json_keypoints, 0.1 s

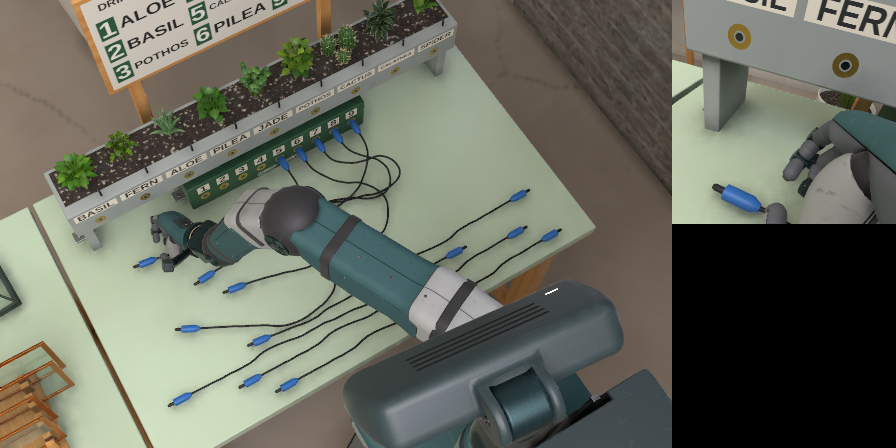R 654 317 25, 7 47 -88, 99 -12 2, 14, tips 17 27 106, 18 67 108, 6 43 74. Base. Camera -135 363 1684, 36 -20 -91, -50 -87 -1
{"arm": {"points": [645.4, 260.3, 130.1, 637.0, 318.9, 24.4, 670.3, 315.0, 24.9], "thumb": [17.4, 26.7, 106.1], "index": [17.8, 67.3, 107.9], "middle": [6.2, 43.2, 74.2]}, "base": [0.0, 0.0, 0.000]}

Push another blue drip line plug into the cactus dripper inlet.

{"arm": {"points": [645.5, 265.5, 126.1, 637.1, 324.9, 20.9, 670.6, 321.1, 21.4], "thumb": [17.3, 26.6, 106.1], "index": [18.0, 67.7, 107.9], "middle": [6.2, 43.3, 73.6]}, "base": [0.2, 0.0, 0.000]}
